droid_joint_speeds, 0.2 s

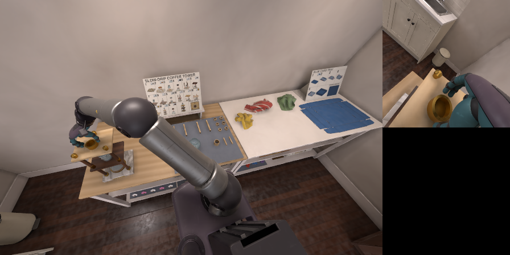R joints -45 50 -5 60 -139 -50 110, 490 517 352, 1 0 -100, -1 100 0, 59, tips 15 10 124, 23 83 125, 7 84 125, -10 40 66, -22 39 60. Torso joints 821. Base. Camera 13 133 918, 57 -19 -80, -32 -95 0

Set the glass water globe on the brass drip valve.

[0.09, -0.37, -0.04, 0.44, 0.05, 0.04, -0.07, 0.29, -0.001, -0.022, 0.000, 0.000, 0.021, 0.000, 0.000, 0.022, 0.000, 0.000, 0.000, 0.000, 0.000, 0.000, 0.000, 0.000, 0.000, 0.000, 0.00]
